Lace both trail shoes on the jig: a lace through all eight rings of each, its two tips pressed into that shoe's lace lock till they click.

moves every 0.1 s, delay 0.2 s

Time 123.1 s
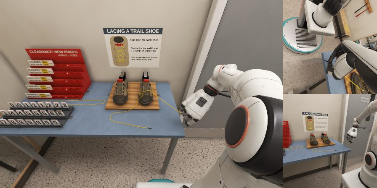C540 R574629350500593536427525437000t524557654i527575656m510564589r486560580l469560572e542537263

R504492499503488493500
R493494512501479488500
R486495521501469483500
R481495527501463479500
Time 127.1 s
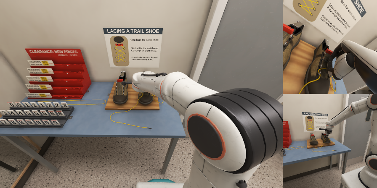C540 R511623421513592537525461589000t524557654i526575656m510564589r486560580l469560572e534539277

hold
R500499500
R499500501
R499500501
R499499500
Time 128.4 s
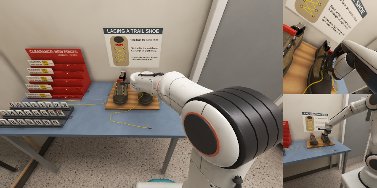C540 R509623422513592537525461589000t524557654i526575656m510564589r486560580l469560572e533539278

R494500501
R495500500
hold
hold
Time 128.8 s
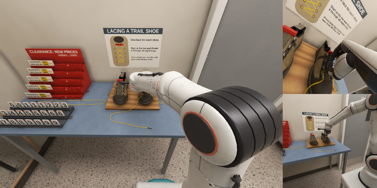C540 R507624422513592537525461588000t524558654i526575656m510564589r486560580l469560572e532540279

hold
R500499499
R502499499
R502500499
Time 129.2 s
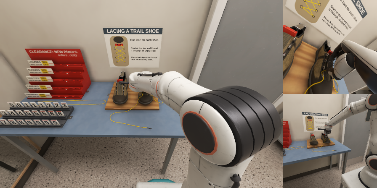C540 R508623422512592537525461589000t524558654i526575656m510564589r486560580l469560572e532540279

R502500500
R501500500
R500499500
R497499500
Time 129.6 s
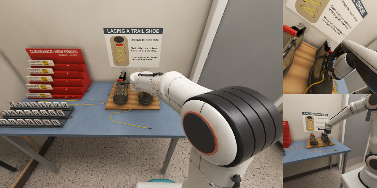C540 R508624422513592537525461589000t524558654i526575656m510564589r486560580l469560572e533540279

R496500500
hold
hold
hold
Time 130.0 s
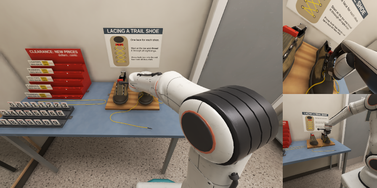C540 R507624423513592537525461589000t524558654i526575656m510564589r486560580l469560572e532540279

hold
R496498500
R492498501
R494499501
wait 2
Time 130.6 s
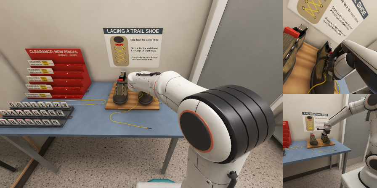C540 R505624423513592537525461589000t523558654i526575656m510564589r486560580l469560572e531540280

hold
Rt504517490i503484490m500499501l501500501
Rt503507495i502494495m499501504r500498503l501499502
Rt501495499i499506499m500496510r500497509l501498506
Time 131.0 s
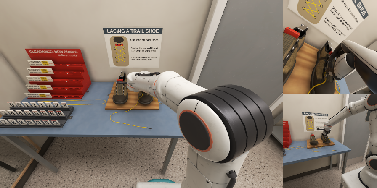C540 R505624423512592537525461589000t523558654i527575656m510564590r486560580l469560572e531540280

Rt501491501i497510500m500498512r500498512l501497507
Rt502490502i498511502m500499510r500499509
Rt503491502i498509502m499501506r500501504l500499502
Rt504492502r500500502l500500502
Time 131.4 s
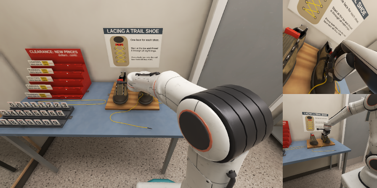C540 R505624423512592537525461589000t522552654i526582655m509561602r486557592l470556580e531540280

Ri498506502l500500502
R500499498t503494502m500500501l500500502
R502494495i499505502l500500502
R505491493t502496502l501500502
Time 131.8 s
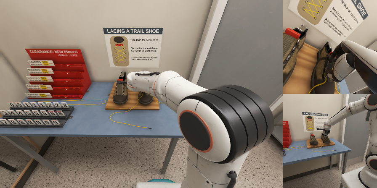C540 R505623423512592537525461589005t525548654i525586657m509562605r486557594l469556582e532540280

R508490493t499501500i500500499l501499502
R507492495t499506498i501495497m500500498r500500499l501500500
Rt498504499i500496499m500501500r499500500l500500501
R501499498t499504499i500496499m500500499r500500499l500500499
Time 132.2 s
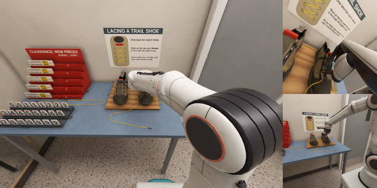C540 R507620420512592537525461588007t525546655i525588656m509562605r486557593l470556584e533539276

Rt500506497i501494497m500500496r500501496l500500497
Rt501510496i502490495r500500496l501501496
Rt500498501i500501501m500500502r500500502l501500502
Rm500500503r500500503l500500503
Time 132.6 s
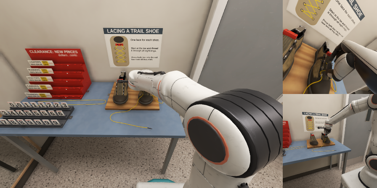C540 R507620420513592537525461589000t525554652i526580653m509562601r486558590l470556581e533539276

Rm500500503r500500503
Rm500500502l500500501
hold
R499499500499499498500
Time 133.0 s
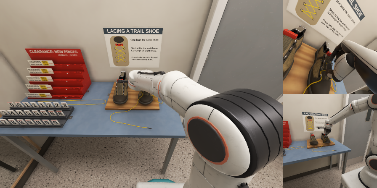C540 R507620420513592537525461589003t525549654i526585656m509561605r486557594l470556584e533539276

R490500501495497491500
R481502503490496484500
R479504503490496483500
R485506503492497487500
R494508505496498493500
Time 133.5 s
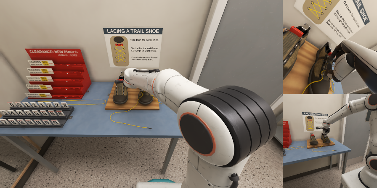C540 R502620421526592529515466593003t525548654i526585656m509561606r486557594l470556585e528541283

R501511507
R503507504
hold
R501499499
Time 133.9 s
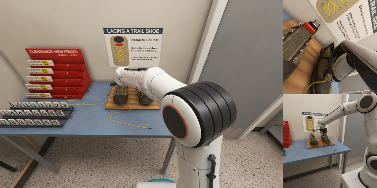C540 R500625423535591524510470595003t525548654i526585656m509561606r486557594l470556585e525543288

hold
hold
hold
hold
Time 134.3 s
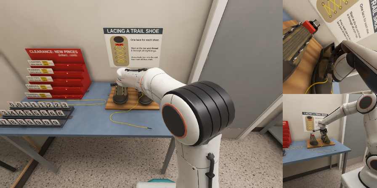C540 R500625423534591525510470595003t525548654i526585656m509561606r486557594l470556585e526543288

hold
R501498499
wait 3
R502498501t500506500i500496500
R502498502
Ri500495500
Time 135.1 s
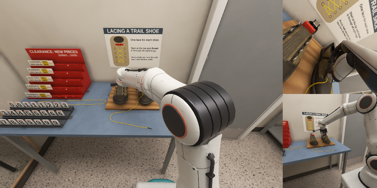C540 R500624423534591525510470595002t525550654i526584656m509561606r486557594l470556585e526543288

Rt500503500i501495500
Ri501495500
Rt500503500i501495500
Rt500503500i500496500
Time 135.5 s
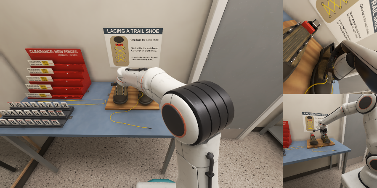C540 R500624424534591525510470595000t525555654i526578657m509561606r486557594l470556585e526543288

Rt500504500
Rt500501499i500498498m500500499
Rt501504497i501494496m500500496r500500497l501500497
Rt501507495i502491494m500499495r500500496
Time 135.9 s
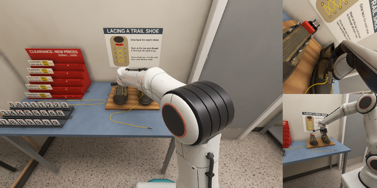C540 R500624424534591525510470595000t524557655i526576657m509561605r486557594l470556585e526543288

Rt501508495m500500495r500500496l501501496
R500499499500500501500t501510495i501492496m500500495r500500496l501501496
R495499500501500506500m500500495r500500496
R490498502503500512500m500500496r500501496l500501497
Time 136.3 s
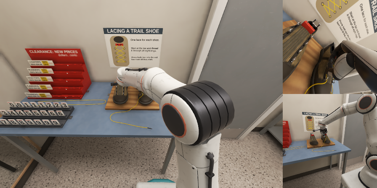C540 R500624424534591525510470595000t524556655i527575656m509561599r486557589l470557580e526543288

R489498502503500513500m500500496r500501496l500501497
R490498501502500511500m500500496r500501496l500501497
R494498500502500507500m500500496r499501496l500501497
R499499499501500503500
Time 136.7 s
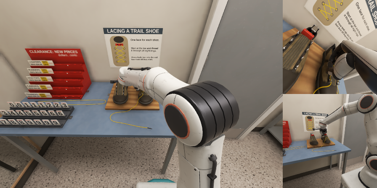C540 R495625425518594528515469594000t524557654i526575656m510561593r486558584l470558576e527543287

Rm500502498r499501497l500501498
hold
R500498498499498500500m500502498r500502498
R497498492497489500500
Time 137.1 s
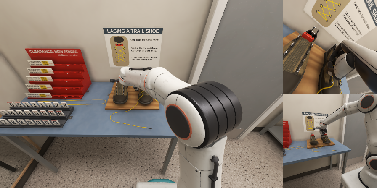C540 R494625425516595529516469594000t524557654i526575656m510563590r486559580l469559573e527542286

R495497485494480500500
R495496484494479500500
R496496487495481501500
R496497489495484501500
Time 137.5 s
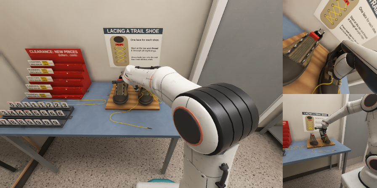C540 R491624420511596525493476597000t524557654i526575656m510564589r486560579l469559573e531540281

R496497489495485501500
R496497489495484501500
R496497490495484501500
R496497489495484501500
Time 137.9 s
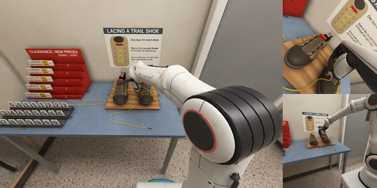C540 R489624415506598520470483594000t524557654i526575656m510564589r486560579l469559573e533540279

R495498487495483501500
R495498486495483501500
R495498485495483501500
R495502481495481500500
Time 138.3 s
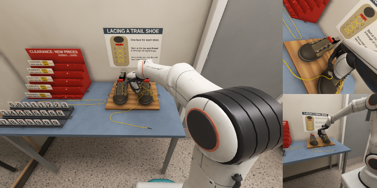C540 R487624410502599514447490584000t524557654i526575656m510564589r486560579l469559573e535539279

R494507473495479500500
R494512466496480500500
R496516463497482500500
R497519460498483500500
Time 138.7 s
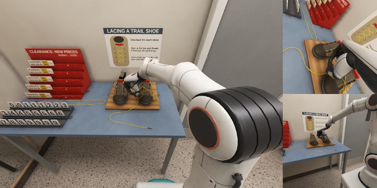C540 R484627399501600509425495566000t524557654i526575656m510564589r486560579l469559573e536539278

R497522457498483500500
R496520459498486500500t501506497i501494497m500500501
R494520460497488500500t501503499i501497499m500499503r500500502l501499501
R491518463495492500500m499499505r500499504l501498503
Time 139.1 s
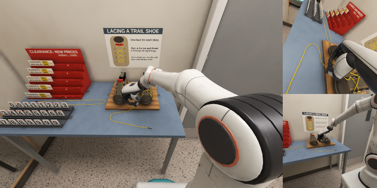C540 R482636382500600508411497546000t524557654i526575656m510564589r486560579l469559573e537538272

R489517467494497500500m499499505r500499505l501498504
R491515475495499500500t500504498i500496498m500499504
R494514484496499500500t500505497m500500502
R499513495i501495497r500500499
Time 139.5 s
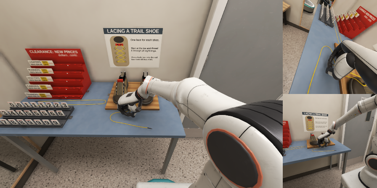C540 R478644368500600502408500540000t525557655i527575657m509562595r486559584l470557577e538537268

R503515503t501506497m500501499l500501499
R504511505i501494497m500501498r500501498l500501498
Rt501507496i501493496m500500497
R501500500t501508496r499501498l501501498
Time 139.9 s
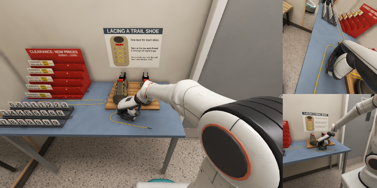C540 R478650367500600500408500539000t524557654i527575657m509563594r486559583l469558576e537538272

Ri501492496m500500498r499501498
hold
Ri501493496m500501498r500501498l500500499
Rt501503498i501497498m500500499r500500499
Rt500499500i500501500m500499501r500500501l500500501
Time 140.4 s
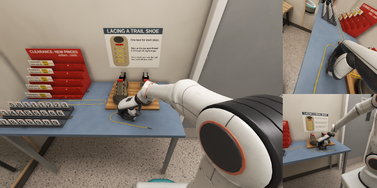C540 R478650368500600500408500539000t524557654i526574657m509563591r485561581l469559574e537538272

hold
Rt500498500i500502500m500500501r500500501
Rt500497500i499503500
Rt500496500i499505500
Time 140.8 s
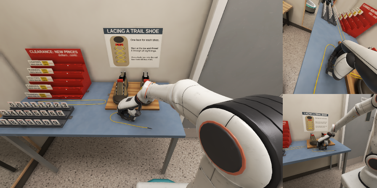C540 R478650368500600500408500539000t524556654i527575656m509562592r486560582l469559575e537538272

Rt500493500i498511500m500499506r500497504l500499502
Rt500495500i498511501m500499507r500497505l501497506
Ri499509501m500500505r500499504l501498506
Ri499505501m500500503r500500503l500500504
